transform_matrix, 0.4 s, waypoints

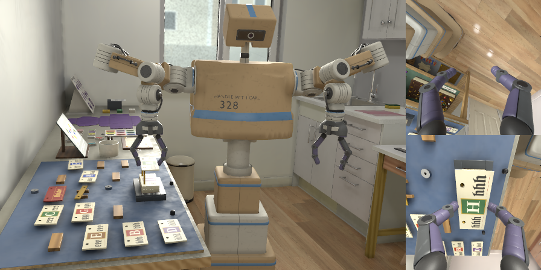R 310 -361 121, 2 0 -100, -16 99 0, 54, tips 0 -36 146, 0 34 147. L 388 246 151, 0 0 -100, 71 71 0, 68, tips 0 43 146, 0 -42 147. Base. Camera 1603 -265 518, -97 7 -22, 6 100 3
right matrix: -0.987 -0.161 0.017 0.310 -0.161 0.987 0.001 -0.361 -0.017 -0.002 -1.000 0.121; gripper: 0.054; thumb: 0.000 -0.036 0.146; index: 0.000 0.034 0.147
left matrix: -0.708 0.707 0.000 0.388 0.707 0.708 0.002 0.246 0.001 0.002 -1.000 0.151; gripper: 0.068; thumb: 0.000 0.043 0.146; index: 0.000 -0.042 0.147
base: 0.000 0.000 0.000

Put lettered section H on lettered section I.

right matrix: -0.987 -0.161 0.019 0.310 -0.161 0.987 0.000 -0.362 -0.019 -0.003 -1.000 0.116; gripper: 0.039; thumb: 0.000 -0.029 0.145; index: 0.000 0.024 0.144
left index: 0.000 -0.043 0.147
